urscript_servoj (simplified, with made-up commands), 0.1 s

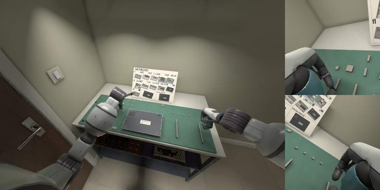R joints 57 67 -66 124 31 -64 65, 596 -279 143, 7 0 -100, 100 0 7, 4, tips 24 41 133, 26 76 135, 9 54 93. L joints 27 24 -13 106 -3 -97 58, 669 342 76, 1 -2 -100, -68 -73 1, 0, tips 24 -44 134, 27 -71 136, 9 -55 78. Torso joints 554. Base. Head 13 41. Camera 130 19 722, 74 17 -65, 22 -98 0
right: servoj([0.9980, 1.1687, -1.1604, 2.1665, 0.5398, -1.1155, 1.1352])
right: rq_move(247)
right: set_thumb([0.024, 0.041, 0.133])
right: set_index([0.026, 0.076, 0.135])
right: set_middle([0.009, 0.054, 0.093])
left: servoj([0.4795, 0.4265, -0.2291, 1.8493, -0.0550, -1.6939, 1.0123])
left: rq_move(255)
left: set_thumb([0.024, -0.044, 0.134])
left: set_index([0.027, -0.071, 0.136])
left: set_middle([0.009, -0.055, 0.078])
set_torso([0.554])
set_base([0.000, 0.000, 0.0000])
set_head([0.2237, 0.7140])

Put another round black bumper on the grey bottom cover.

right: rq_move(246)
right: set_thumb([0.024, 0.040, 0.133])
right: set_index([0.026, 0.075, 0.135])
right: set_middle([0.009, 0.054, 0.092])
left: servoj([0.4965, 0.4126, -0.3033, 1.8524, -0.0089, -1.6302, 0.9446])
left: set_thumb([0.025, -0.051, 0.130])
left: set_index([0.028, -0.064, 0.133])
left: set_middle([0.009, -0.056, 0.078])
set_head([0.2226, 0.7143])
